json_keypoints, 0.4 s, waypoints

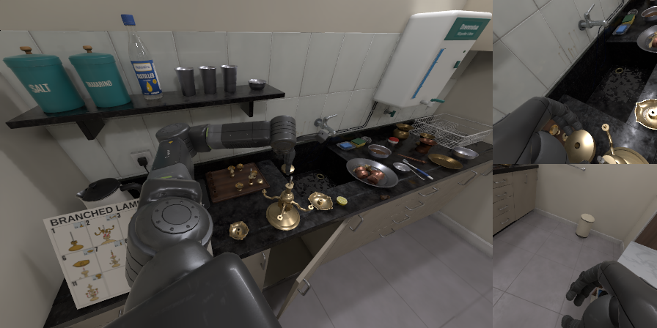R 96 -732 221, 9 32 -94, 96 -27 0, 19, tips 15 30 124, 23 64 125, 7 64 125, -10 40 66, -22 39 59. L 430 393 277, 12 -11 -99, -68 -73 0, 39, tips 14 -18 124, 24 -73 125, 6 -73 125, -10 -43 56, -22 -42 51. Base. Head 57 38. Camera 35 72 667, 43 66 -62, 84 -54 0
{"right": {"points": [84.9, -770.4, 334.5, 77.2, -726.8, 221.3, 114.9, -737.5, 221.4], "thumb": [15.1, 29.8, 123.8], "index": [23.2, 64.1, 125.2], "middle": [6.5, 64.1, 125.5], "ring": [-10.1, 40.3, 65.8], "little": [-21.8, 39.4, 59.4]}, "left": {"points": [415.8, 405.8, 395.3, 409.7, 371.4, 276.7, 450.0, 414.8, 276.9], "thumb": [14.0, -18.4, 124.4], "index": [23.8, -72.8, 125.2], "middle": [6.5, -72.5, 125.0], "ring": [-10.2, -42.8, 55.6], "little": [-21.8, -41.5, 50.5]}, "base": [0.0, 0.0, 0.000], "head": [0.998, 0.663]}

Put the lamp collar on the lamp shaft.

{"right": {"points": [85.4, -770.7, 334.2, 77.6, -727.1, 220.9, 115.4, -737.9, 221.0], "thumb": [15.2, 29.8, 123.8], "index": [23.2, 63.3, 125.3], "middle": [6.3, 64.0, 124.7], "ring": [-10.2, 40.3, 65.4], "little": [-21.6, 38.7, 58.7]}, "left": {"points": [416.8, 379.5, 387.9, 414.6, 351.5, 269.1, 444.8, 383.9, 269.2], "thumb": [15.0, -35.5, 121.4], "index": [22.7, -63.6, 123.4], "middle": [6.2, -64.2, 122.8], "ring": [-10.6, -42.3, 56.0], "little": [-21.4, -41.5, 50.6]}}
